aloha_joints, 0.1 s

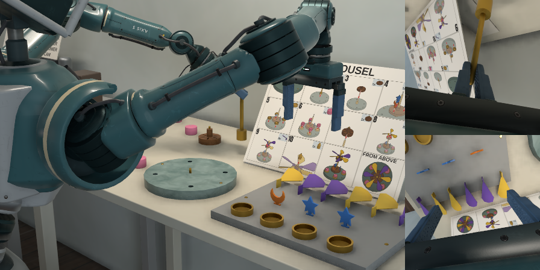R joints 130 45 -122 81 -63 93 -151, 506 -309 178, 0 0 -100, 0 100 0, 110. L joints 123 18 -134 77 -38 22 -15, 655 31 154, 54 -54 -64, 71 71 1, 10. Torso joints 263. Base. Camera -432 -1010 496, 64 71 -29, 74 -67 -1
[2.149, 0.321, -2.332, 1.339, -0.669, 0.381, -0.264, 0.09, 2.269, 0.784, -2.128, 1.406, -1.100, 1.625, -2.644, 1.00, 0.263, 0.000, 0.000, 0.000]

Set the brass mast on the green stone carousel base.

[2.313, 0.331, -2.426, 1.607, -0.665, 0.251, -0.177, 0.00, 2.269, 0.785, -2.129, 1.408, -1.101, 1.624, -2.642, 1.00, 0.264, 0.000, 0.000, 0.000]
